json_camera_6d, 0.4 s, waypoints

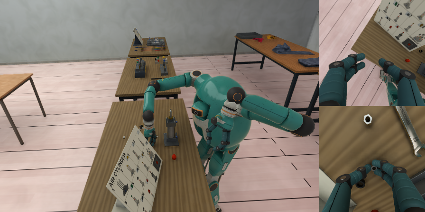R -63 263 1373, 2 86 51, 60 -42 68, 2, tips 0 -9 144, 12 8 146, -12 11 146. L 235 169 885, -33 91 27, -51 -41 76, 30, tips 0 24 146, 12 -23 147, -12 -23 147. Base. Camera 940, -3 -86 -51
{"right": {"position": [-0.063, 0.263, 1.373], "rotation": [-0.799, -0.293, 0.525, 0.601, -0.423, 0.679], "gripper": 0.002, "thumb": [0.000, -0.009, 0.144], "index": [0.012, 0.008, 0.146], "middle": [-0.012, 0.011, 0.146]}, "left": {"position": [0.235, 0.169, 0.885], "rotation": [-0.796, -0.109, -0.596, -0.511, -0.408, 0.757], "gripper": 0.030, "thumb": [0.000, 0.024, 0.146], "index": [0.012, -0.023, 0.147], "middle": [-0.012, -0.023, 0.147]}, "base": [0.000, 0.000, 0.000]}

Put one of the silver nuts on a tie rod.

{"right": {"position": [-0.055, 0.222, 1.364], "rotation": [-0.825, -0.276, 0.494, 0.566, -0.420, 0.710], "gripper": 0.000, "thumb": [0.000, -0.005, 0.142], "index": [0.012, 0.006, 0.145], "middle": [-0.012, 0.006, 0.144]}, "left": {"position": [0.235, 0.169, 0.885], "rotation": [-0.795, -0.111, -0.596, -0.511, -0.407, 0.757], "gripper": 0.030, "thumb": [0.000, 0.025, 0.146], "index": [0.012, -0.023, 0.147], "middle": [-0.012, -0.023, 0.147]}, "base": [0.000, 0.000, 0.000]}
